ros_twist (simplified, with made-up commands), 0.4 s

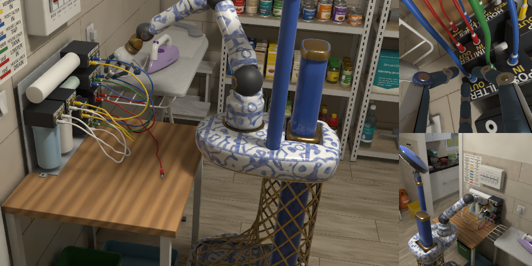R 645 -186 225, 61 0 -79, 68 52 52, 26, tips 0 -21 147, 18 11 147, -18 11 147. Base. Camera -54 1747 1075, 14 -87 -48, -98 -18 4

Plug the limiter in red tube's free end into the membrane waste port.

twist: {linear: {x: -0.093, y: -0.006, z: 0.111}, angular: {x: -0.02, y: 0.01, z: 0.08}}
gripper: {position: 0.025}
thumb: {thumb_x: 0.000, thumb_y: 0.003, thumb_z: -0.001}
index: {index_x: 0.000, index_y: 0.000, index_z: 0.000}
middle: {middle_x: 0.002, middle_y: -0.003, middle_z: -0.001}
cmd_vel: {linear: {x: 0.000, y: 0.000}, angular: {z: 0.000}}
